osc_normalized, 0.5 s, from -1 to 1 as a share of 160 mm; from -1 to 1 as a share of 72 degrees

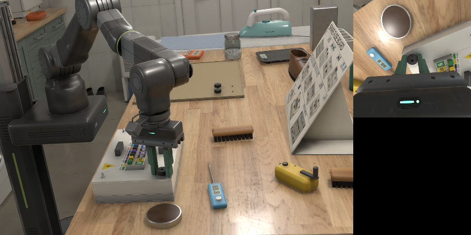R 481 -599 935, 0 0 -100, -95 32 0, 26. Base. Camera 652 -1546 1460, -12 92 -38, 99 9 -10

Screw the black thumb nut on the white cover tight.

[0.000, 0.002, 0.002, 0.004, 0.002, -0.037, 0.63, 0.000, 0.000, 0.000]
